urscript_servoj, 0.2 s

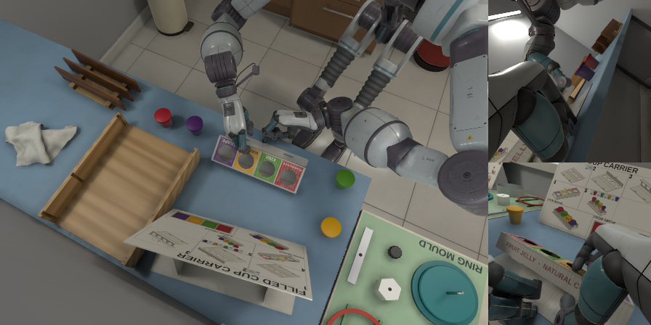R joints 54 37 -29 122 59 -65 15, 619 -34 833, -7 41 -91, 78 59 20, 28, tips 24 24 133, 25 91 135, 8 54 93. L joints -62 144 41 135 -38 -74 96, 554 -9 793, 69 -18 -70, -44 67 -60, 0, tips 30 -55 100, 26 -61 154, 8 -54 93. Torso joints 378. Camera 957 284 1735, -28 -29 -92, -69 72 -1
servoj([0.9338, 0.6423, -0.5087, 2.1330, 1.0342, -1.1269, 0.2662]) # right
rq_move(196) # right
set_thumb([0.024, 0.024, 0.133]) # right
set_index([0.025, 0.091, 0.135]) # right
set_middle([0.008, 0.054, 0.093]) # right
servoj([-1.0744, 2.5139, 0.7225, 2.3646, -0.6583, -1.2990, 1.6823]) # left
rq_move(255) # left
set_thumb([0.030, -0.055, 0.100]) # left
set_index([0.026, -0.061, 0.154]) # left
set_middle([0.008, -0.054, 0.093]) # left
set_torso([0.378])

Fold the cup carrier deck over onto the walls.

servoj([0.9364, 0.6141, -0.4809, 2.0408, 1.1970, -1.1080, 0.2434]) # right
rq_move(195) # right
set_index([0.025, 0.092, 0.135]) # right
servoj([-1.0816, 2.5209, 0.7176, 2.3446, -0.6412, -1.2851, 1.6862]) # left
set_thumb([0.029, -0.055, 0.099]) # left
set_index([0.029, -0.039, 0.144]) # left
set_middle([0.008, -0.054, 0.094]) # left
